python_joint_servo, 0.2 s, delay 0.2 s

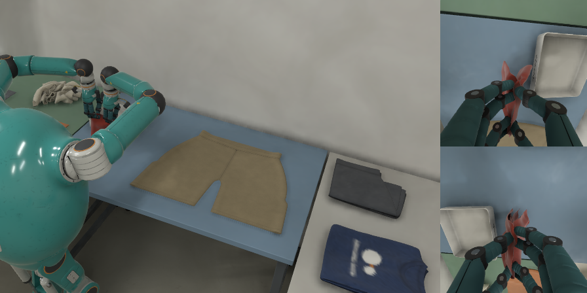R joints 104 23 -82 79 -88 76 66, 484 87 961, 12 10 -99, -97 -19 -14, 0, tips 0 -8 146, 12 9 146, -12 6 148. L joints 78 59 -59 109 -98 88 75, 472 169 959, 14 -5 -99, 97 18 13, 0, tips 0 11 144, 12 -7 145, -12 -3 146. Torso joints 478. Base. Camera -746 -1059 2093, 71 36 -60, 51 -85 9
right.servo_j([1.821, 0.410, -1.433, 1.372, -1.529, 1.318, 1.144])
right.gripper.move(0.000)
right.move_thumb(0.000, -0.008, 0.146)
right.move_index(0.012, 0.009, 0.146)
right.move_middle(-0.012, 0.006, 0.148)
left.servo_j([1.366, 1.038, -1.036, 1.895, -1.717, 1.542, 1.310])
left.gripper.move(0.000)
left.move_thumb(0.000, 0.011, 0.144)
left.move_index(0.012, -0.007, 0.145)
left.move_middle(-0.012, -0.003, 0.146)
torso.move(0.478)
base.move(0.000, 0.000, 0.000)

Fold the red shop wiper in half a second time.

right.servo_j([1.826, 0.435, -1.454, 1.458, -1.603, 1.274, 1.221])
right.move_thumb(0.000, 0.007, 0.138)
right.move_index(0.012, 0.000, 0.142)
right.move_middle(-0.012, -0.007, 0.141)
left.servo_j([1.349, 1.059, -1.039, 1.963, -1.786, 1.512, 1.353])
left.move_thumb(0.000, 0.001, 0.140)
left.move_index(0.012, -0.001, 0.143)
left.move_middle(-0.012, 0.005, 0.142)
